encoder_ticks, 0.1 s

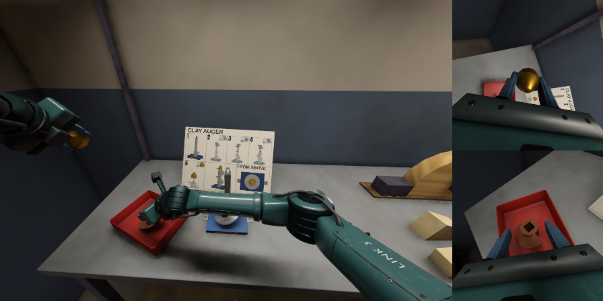R joints 71 -10 -91 74 -136 42 37, 459 279 977, 37 67 -64, 87 -49 -1, 69. L joints 142 84 -115 122 -112 82 98, 463 423 1235, 70 25 -66, 67 -54 51, 40. Torso joints 458. Base. Camera 120 5 1411, 87 4 -50, 5 -100 0
2853,1940,1009,2895,502,2528,2467,69,3659,3004,737,3432,774,2982,3160,40,458,0,0,2048

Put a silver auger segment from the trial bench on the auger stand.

2890,2015,1030,3035,511,2587,2501,96,3661,3003,739,3433,775,2985,3161,30,458,0,0,2048
